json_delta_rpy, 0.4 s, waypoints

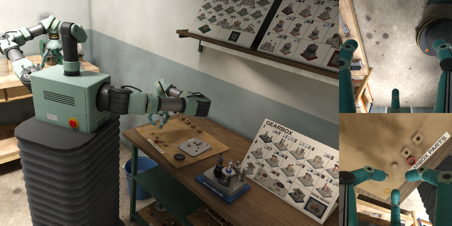R 407 -267 91, 0 0 -100, -87 49 0, 39, tips 0 -28 132, 24 14 132, -23 13 132. L 460 450 320, 0 0 -100, 0 -100 0, 142, tips 0 82 147, 71 -41 147, -71 -41 147. Base. Camera -868 -699 842, 86 25 -44, 32 -94 9

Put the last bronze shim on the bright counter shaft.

{"right": {"position": {"x": 27.9, "y": 114.5, "z": -40.4}, "rotation": {"roll": 0.0, "pitch": 0.0, "yaw": 0.4}, "index": {"index_x": 0.1, "index_y": 0.1, "index_z": -0.1}, "middle": {"middle_x": -0.1, "middle_y": 0.1, "middle_z": -0.1}}, "left": {"position": {"x": -0.2, "y": 0.7, "z": -0.1}}}
